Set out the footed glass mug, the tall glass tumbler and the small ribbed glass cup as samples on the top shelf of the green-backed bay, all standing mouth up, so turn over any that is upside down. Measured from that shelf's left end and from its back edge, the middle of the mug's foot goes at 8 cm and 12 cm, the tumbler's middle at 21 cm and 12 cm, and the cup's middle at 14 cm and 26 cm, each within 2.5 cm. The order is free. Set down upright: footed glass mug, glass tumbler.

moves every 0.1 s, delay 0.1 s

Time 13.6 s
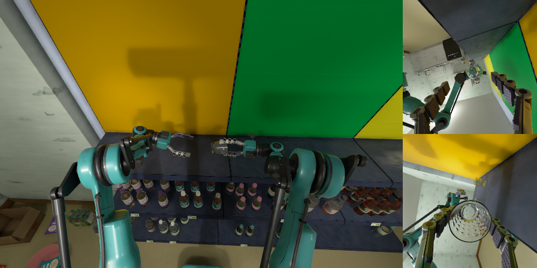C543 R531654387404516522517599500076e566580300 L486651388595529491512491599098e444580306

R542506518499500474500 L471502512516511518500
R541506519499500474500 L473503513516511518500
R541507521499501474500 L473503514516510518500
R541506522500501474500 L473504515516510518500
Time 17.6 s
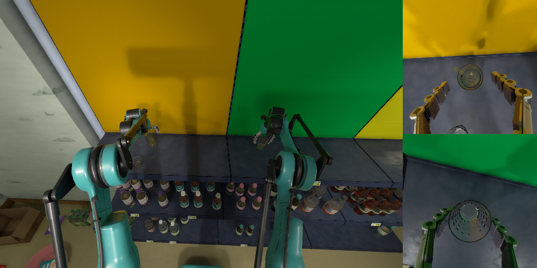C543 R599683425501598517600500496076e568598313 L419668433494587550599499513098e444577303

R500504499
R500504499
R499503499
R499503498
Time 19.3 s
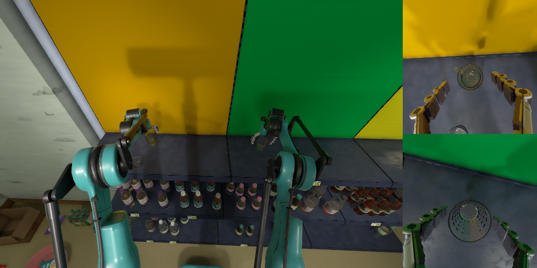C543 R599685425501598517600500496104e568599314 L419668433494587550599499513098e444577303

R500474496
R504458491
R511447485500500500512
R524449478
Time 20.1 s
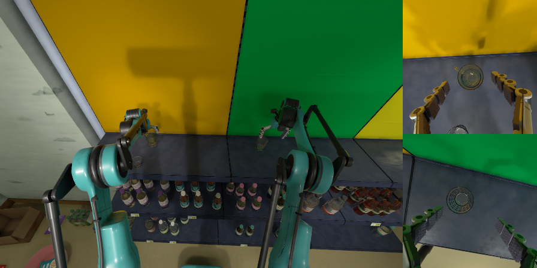C543 R612665416501598517600500496116e573588304 L419668433494587550599499513098e444577303

R559490464
R558490464
R556491465
R550492468
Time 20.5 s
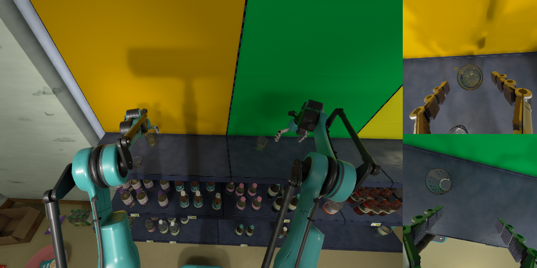C543 R628662406500598518600500496116e578586300 L419668433494587550599499513098e443577303

R542492472
R530494480
hold
R506497495
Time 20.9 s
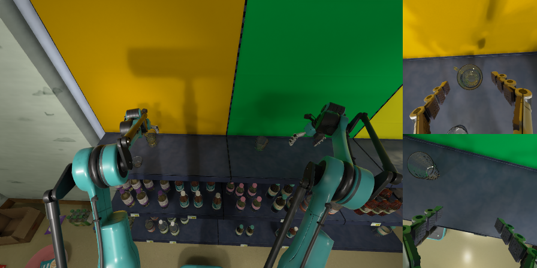C543 R642661397500598517600501496116e583585296 L419668433494587550599499513098e443577303

hold
hold
hold
R499498498
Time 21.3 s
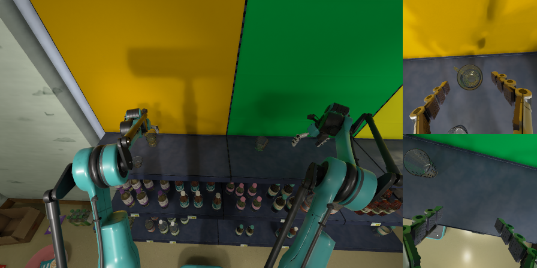C543 R644660396500598517600500496116e584585296 L419668433494587550599499513098e443577303

hold
R498498498
hold
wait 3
L499509502
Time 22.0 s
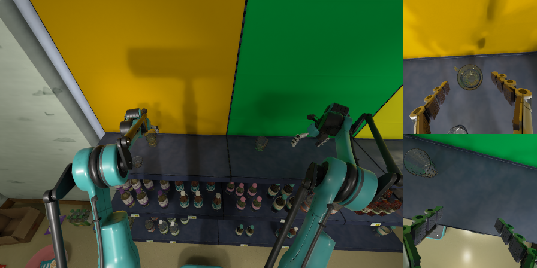C543 R644660396501598517600500496116e584585296 L419668433494587550599499513098e443577303

R499498499 L498521506
L497531510
L497533512
L497529510
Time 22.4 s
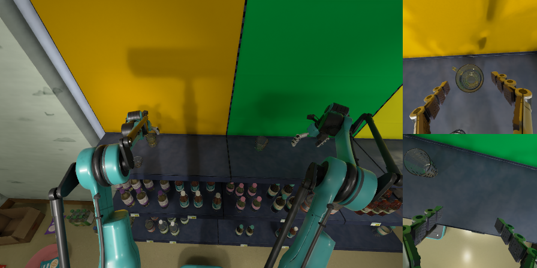C543 R644660396500598517600500496116e584585296 L419673435494587550599499513098e443580306

L498522507
L499513503500500501500
L499506501
hold
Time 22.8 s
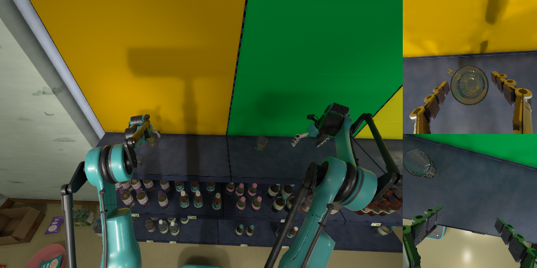C543 R644660396501599517600500496116e584585296 L418682437494587550599500513098e442586310

hold
hold
L499499499500500500460
L499499499500500500460
L499499499500500500460
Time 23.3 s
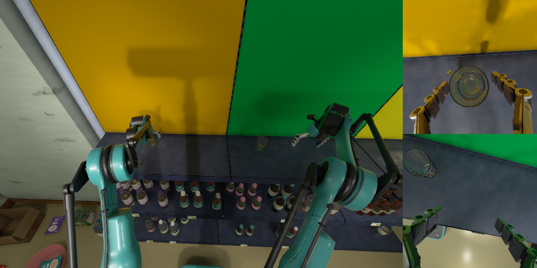C543 R644660396501598517600500496116e584585296 L418683438493587549599500513098e442586311

hold
hold
hold
L500498498500500499460
L500498498500500499460
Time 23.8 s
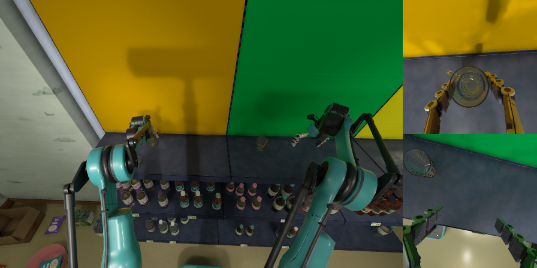C543 R644660396501598517600500496116e584585296 L418683438493587549599500513064e442586311

L499498498500500500490
L499498499500500500490
L500492499500500500490
L502479499
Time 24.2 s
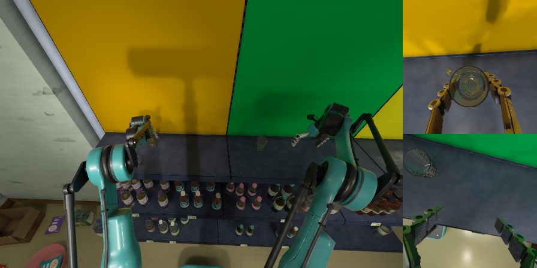C543 R644660396501598517600500496116e584585296 L418683438493587549599500513063e442586311

L513468498
L531462496501501500500
L549465494501502500500
L563473494501503500500
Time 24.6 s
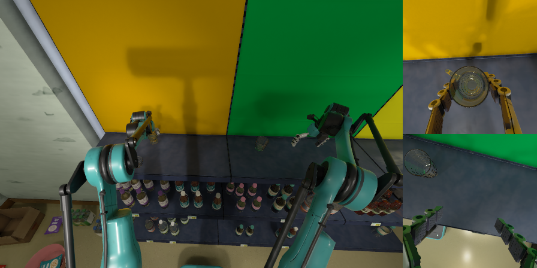C543 R644660396501599517600500496116e584585296 L424674437494587549599500513063e444583308

L570482494500504500500
L573490495500505500500
L574494495500505500500
L574496494500506500500
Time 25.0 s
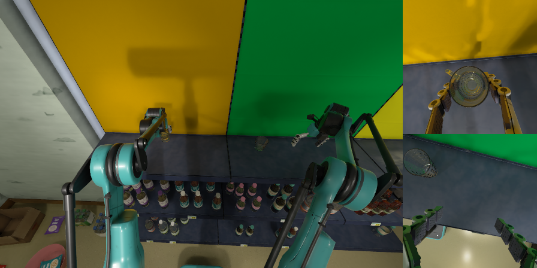C543 R644660396500598517600500496116e583585296 L446669436495587550600500509063e452578305

L574497493500506499500
L573497493500506499500
L573497494500506499500
L573497494500507500500
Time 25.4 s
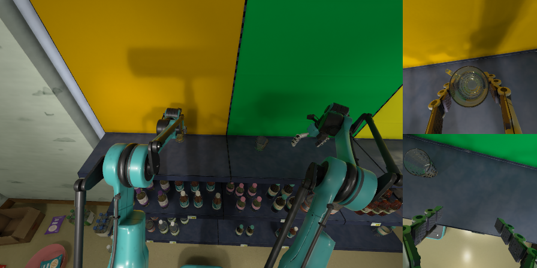C543 R644660396501598517600500496116e583585296 L473668434499587550600500502063e462576303

L573497494500507500500
L573497494500506500500
L574497494500506499500
L574497493500506499500
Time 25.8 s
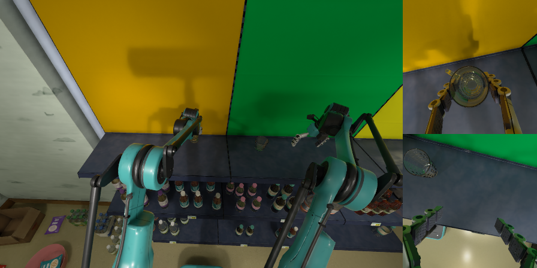C543 R644660396501598517600500496116e583585296 L493668433502587550600501495063e468577303

L574497493501507499500
L573497493501507499500
L573496494500506499500
L573496494500506500500
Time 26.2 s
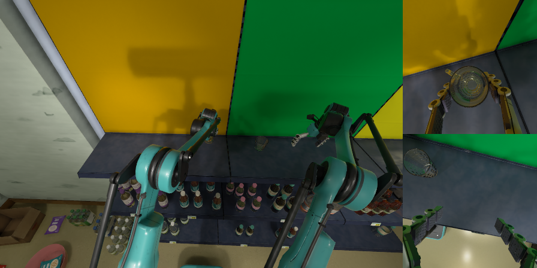C543 R644660396501598517600500496116e583585296 L517668431506587550599500488063e477580303

L573497494500506500500
L573498494501506500500
L573500493501506499500
L572503493
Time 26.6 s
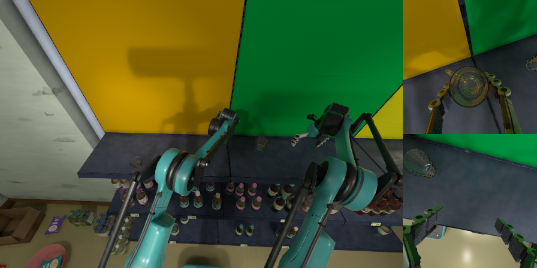C543 R643660396501598517600500496116e583585296 L541668429508587549598501482063e486586305

L566510493500504499500
L556518494
L540523496
L523524497
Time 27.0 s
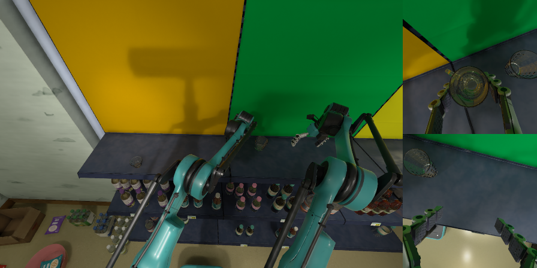C543 R643660396501598517600500496116e582585296 L562672428510587549598500478063e496596308

L509518498
L501510498
L499503498
hold
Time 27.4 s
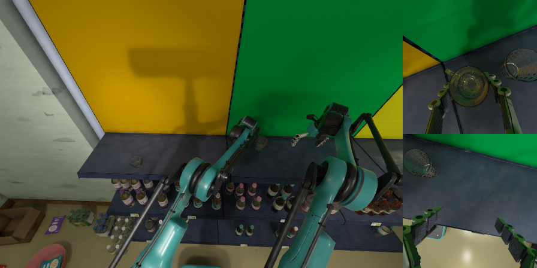C543 R643660396500598517600500496116e582585295 L566678428511587549598500478063e499601309

hold
hold
hold
hold
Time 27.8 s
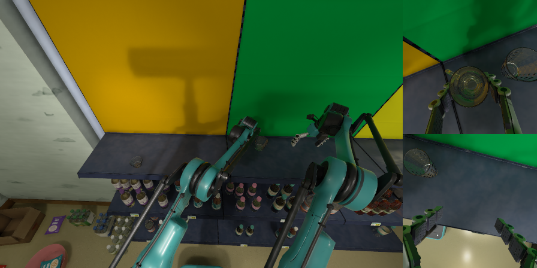C543 R643660396500598517600500496116e582585296 L566679428511587549598500478063e500602309

L497497498
L496497498
hold
hold
hold
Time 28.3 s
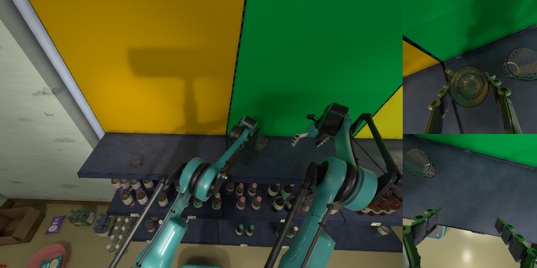C543 R643660396500598517600500496116e582585296 L566679427511587549598500478063e499601309

L499502499
L499507499
L499510499
L499509499
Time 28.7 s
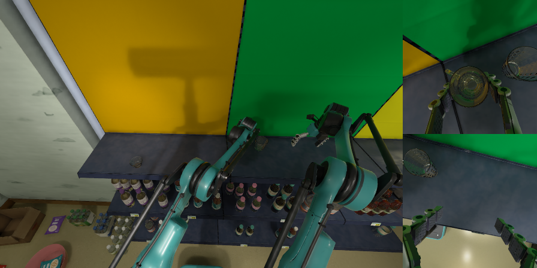C543 R643660396500598517600500496116e582585296 L566681428511587549598500478063e500602309

L499506499
L499503498500499500528
hold
hold
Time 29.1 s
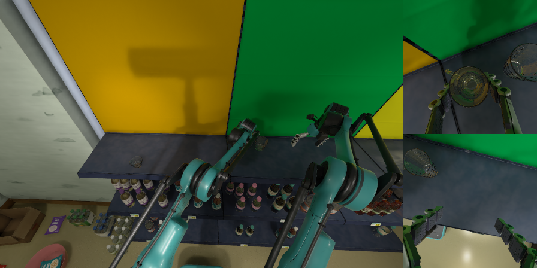C543 R643660396500598517600500496116e582585296 L566683428511587549598500478067e500603310

hold
L499496498
L498484494
L496470489
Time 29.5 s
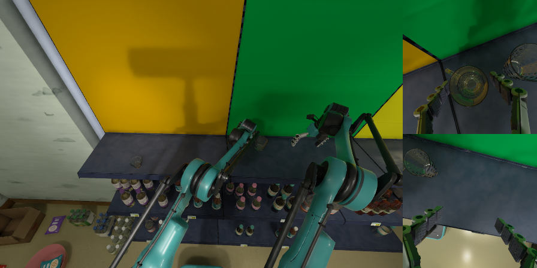C543 R643660396500598517600500496116e582585296 L566683428511587549598500479092e500603310

L489454481
L480447477500500500512
L464454475
L449468477499500500500
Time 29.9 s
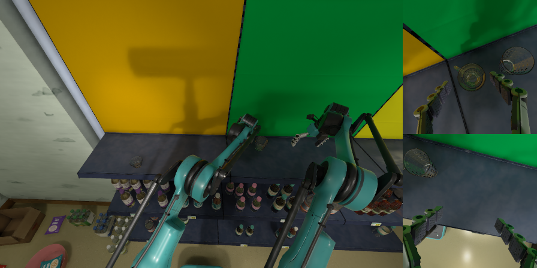C543 R643660396500599517600500496116e582585296 L562670422511587549598500479092e497594305

L437484481497500501500
L430495484496500501500
L428502485495500501500
L428504485495500501500
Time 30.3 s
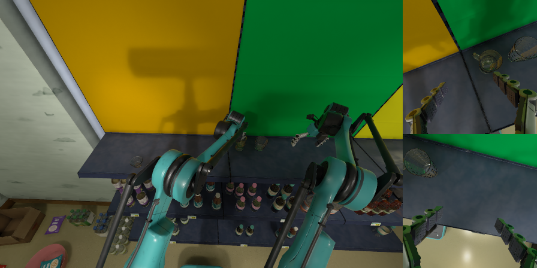C543 R643660396500599517600500496116e583585296 L544664417510588547598500479104e487580298

L428504484495500501500
L428504484495500502500
L428504485494500502500
L428505485494500502500
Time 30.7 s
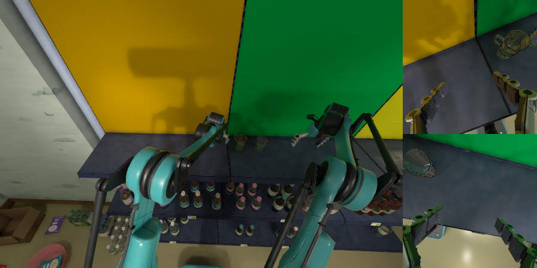C543 R643660396500599517600500496116e583585296 L521666413509590542598500478104e477572294

L428505486494500501500
L428505485495500501500
L428504485495500501500
L428504484495499502500
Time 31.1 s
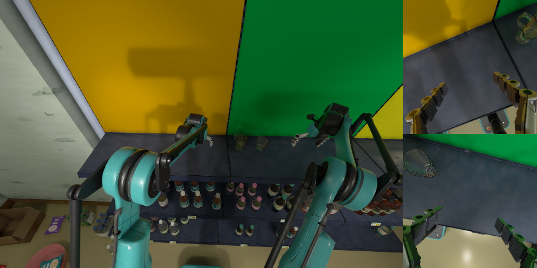C543 R644660396500599517600500496116e583585296 L495669408509593536598500478104e467567291

L428504485495499502500
L428504485494500502500
L428505485494500502500
L428505485494500501500
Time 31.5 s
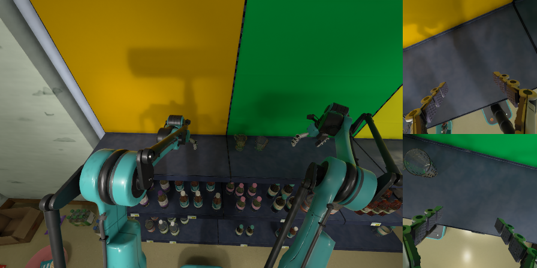C543 R644660396500598517600500496116e583585296 L476670404507595531598500478104e462566289

L428504485495500501500
L428504485495500501500
L429504485495500502500
L429505485495499502500
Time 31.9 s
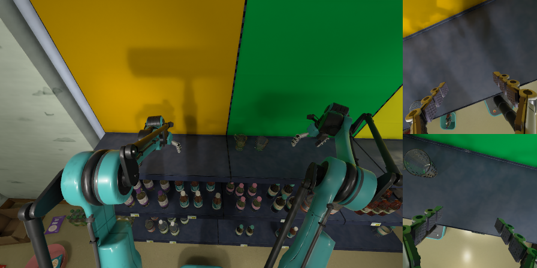C543 R644660396500598517600500496116e583585296 L453672400506596526598499478104e455565289

L428505485495499502500
L428505485495499502500
L428506485495500501500
L430508486496500501500
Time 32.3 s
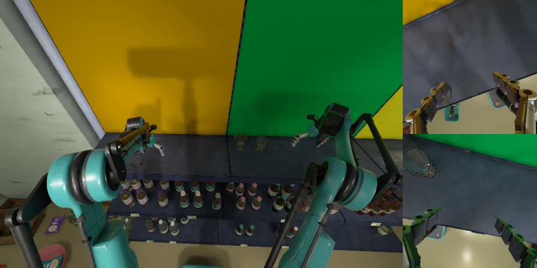C543 R644660396500598517600500496116e584585296 L428674395505598520598500479104e445567290

L435510487
L442513489
L457516492499500501500
L472517495
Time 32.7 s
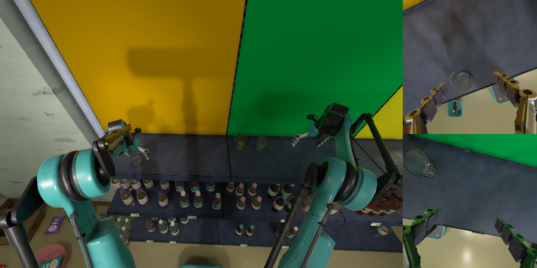C543 R644660396500598517600500496116e584585296 L411678393505598518598499478104e440569292

L486513498
hold
hold
hold
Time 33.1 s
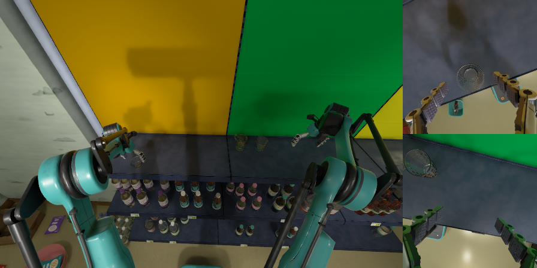C543 R644660396501598517600500496116e584585296 L405682392504598517598500478104e436572294

hold
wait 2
L501499499
hold
hold
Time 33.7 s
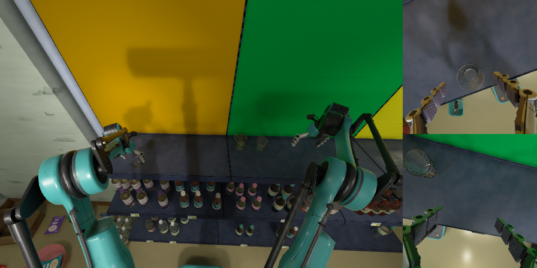C543 R644660396501598517600500496116e584585296 L406682392504598517598500478104e436572294

hold
hold
L500511500
L500523501
L500529502
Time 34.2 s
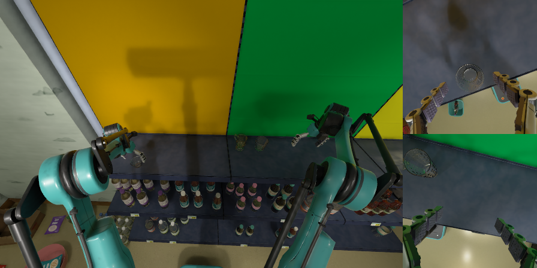C543 R644660396501598517600500496116e584585296 L406683392504598517598500478104e436572295

L499527502
L499518501
L500510500
hold
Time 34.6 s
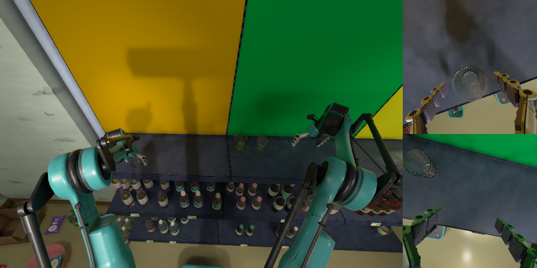C543 R644660396501599517600500496116e584585296 L406692393504598517598500478104e435576299

hold
hold
L499499499500500500460
L499499499500500500460
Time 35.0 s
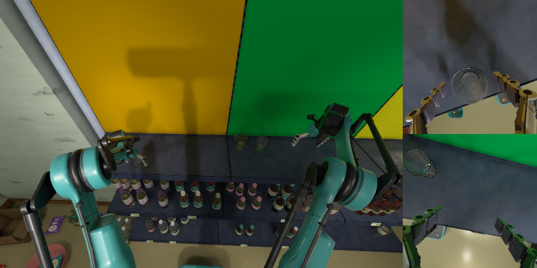C543 R644660396501598517600500496116e584585296 L406693393504598517598500478104e435577300

L499498499500500500460
L499498498500500500460
L499498498500500500460
L500499499500500500490
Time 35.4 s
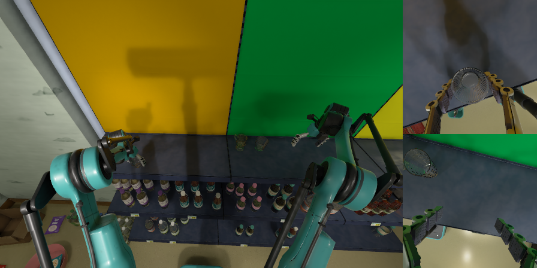C543 R644660396501598517600500496116e584585296 L406693393504598517598500478069e435577300

L500496499500500500490
L502485499500500500490
L507473499
L523464498
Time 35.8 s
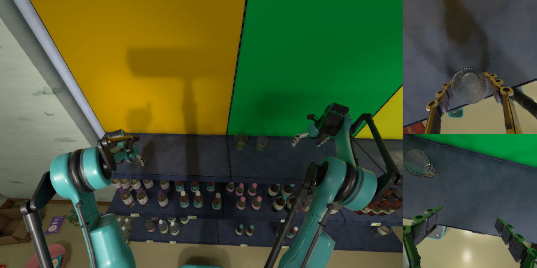C543 R644660396501598517600500496116e584585296 L406692393504599517598500478067e435576299

L541463498
L558470498
L569479499
L573488499
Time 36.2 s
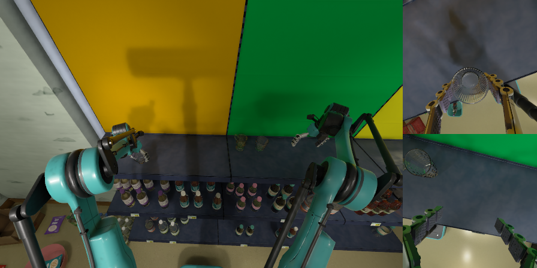C543 R644660396501598517600500496116e584585296 L417682393503599517598500479067e441570294

L574493499
L574496498
L574497498
L574497498
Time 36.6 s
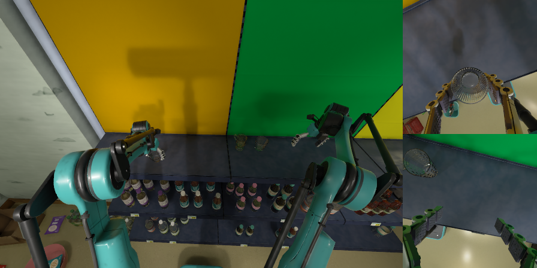C543 R644660396501599517600500496116e583585296 L440679393503599517598501479067e450567291

L574497498
L575498498
L575498498
L574498499
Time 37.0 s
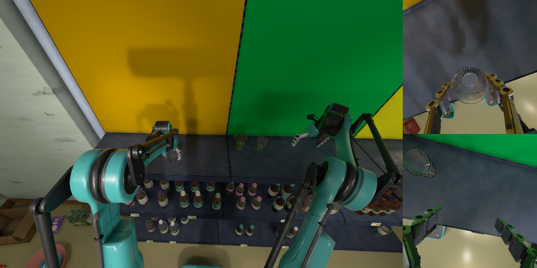C543 R644660396501598517600500496116e583585296 L464679393503599517598501479067e458566290

L574497499
L574497499
L574497498
L574497498
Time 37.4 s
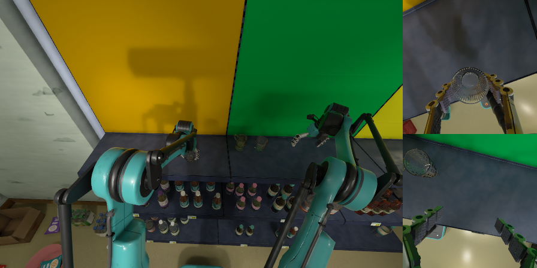C543 R644660396501598517600500496116e583585296 L488678392503599517598501479067e466568291

L573498498
L574498498
L574498498
L574497498
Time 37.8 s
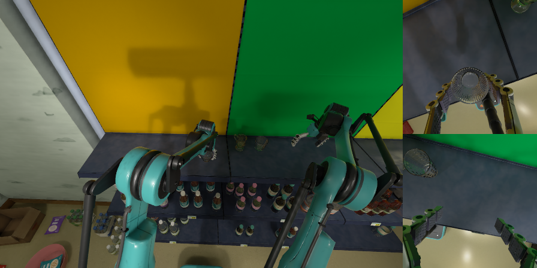C543 R644660396501598517600500496116e583585296 L512678392503599517598501479067e475571293

L574497498
L574497498
L574497498
L574498498
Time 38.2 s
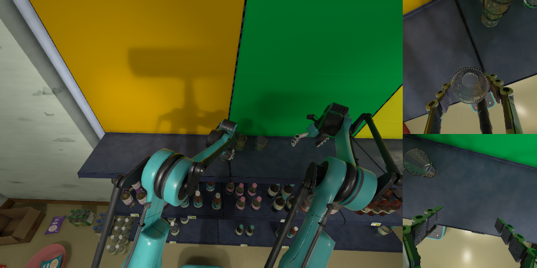C543 R643660396501598517600500496116e583585296 L539678392503599517598501479067e488578296

L574499498
L573502498
L571507498
L561515498
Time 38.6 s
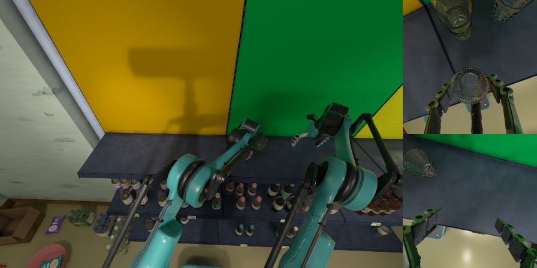C543 R643660396501598517600500496116e582585296 L560678392503599516598501479067e497586299

L549522499
L530524499
L515522499
L504515499
